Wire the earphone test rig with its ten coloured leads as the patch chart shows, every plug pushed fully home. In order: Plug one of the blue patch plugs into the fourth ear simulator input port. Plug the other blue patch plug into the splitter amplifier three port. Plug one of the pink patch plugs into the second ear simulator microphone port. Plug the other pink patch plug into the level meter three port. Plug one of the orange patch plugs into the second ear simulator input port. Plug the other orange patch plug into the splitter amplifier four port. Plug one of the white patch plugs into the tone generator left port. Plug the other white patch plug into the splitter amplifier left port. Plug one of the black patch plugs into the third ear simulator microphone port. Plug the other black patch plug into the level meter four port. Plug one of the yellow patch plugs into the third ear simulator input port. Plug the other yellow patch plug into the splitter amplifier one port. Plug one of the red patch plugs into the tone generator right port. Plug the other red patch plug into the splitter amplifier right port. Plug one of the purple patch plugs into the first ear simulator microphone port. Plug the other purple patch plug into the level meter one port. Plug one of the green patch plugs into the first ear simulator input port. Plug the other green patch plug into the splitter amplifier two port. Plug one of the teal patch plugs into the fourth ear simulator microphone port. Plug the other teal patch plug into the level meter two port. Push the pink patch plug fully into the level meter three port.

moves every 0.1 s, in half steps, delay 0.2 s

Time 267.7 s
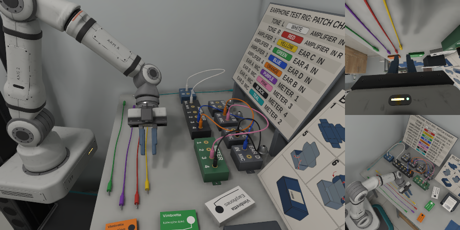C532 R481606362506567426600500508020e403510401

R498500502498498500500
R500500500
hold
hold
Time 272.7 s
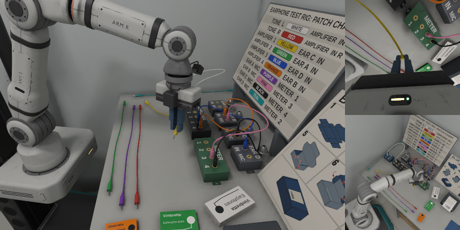C532 R502591372498600497581500442010e413513392

R531474533521524480500
R529474535520526478500
R531474535520526476500
R533476533518524476500
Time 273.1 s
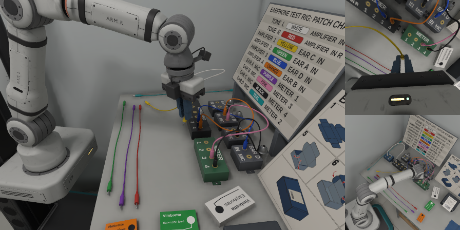C532 R510584381515598513567500426010e410512392

R534478530516524475500
R536482530516526475500
R540488527515526473500
R545494524513524473500
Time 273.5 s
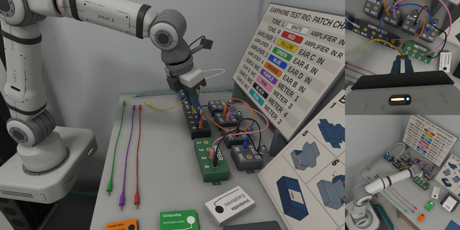C532 R516580387533592520554500416010e406511393

R559502521511524473500
R574506525508520476500
R589510528505512485500
R597516531
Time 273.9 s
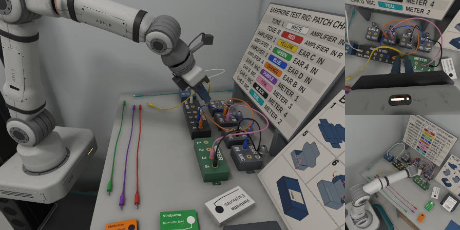C532 R528579393556580521535500406010e406511395

R586538526
R565558520
R537574511
R517582505
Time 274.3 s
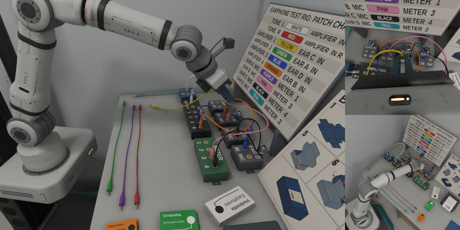C532 R547585399560578520531500405010e422517395

R504570501
R500550502
R500526500
R500508500
